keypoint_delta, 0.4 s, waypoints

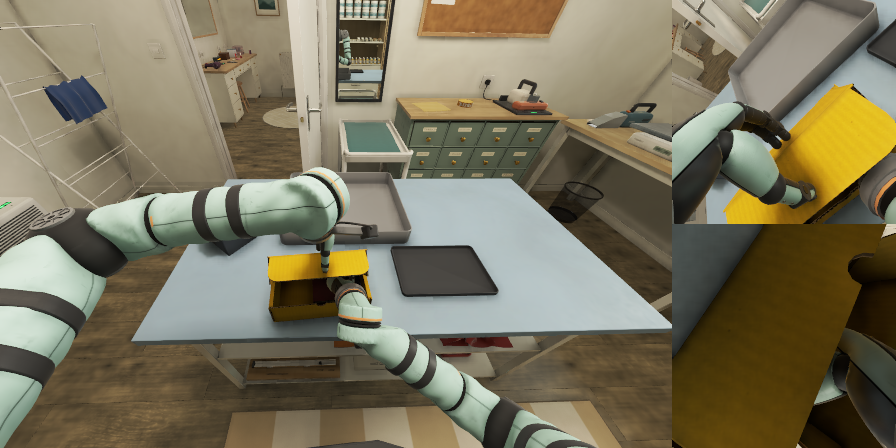R 42 509 350, 46 52 72, -86 5 51, 0, tips 12 34 104, 18 41 105, 3 41 105. L -19 366 300, 2 99 -16, 10 -16 -98, 51, tips 12 -7 104, 18 -71 105, 3 -71 105. Base. Head -5 34. Camera 554, 1 68 74, 100 -1 0

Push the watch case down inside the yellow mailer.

R492507502499501499499501499t500503499i500499499m500499500 L500500500500501505501500496m500501500 B500500500 E500501
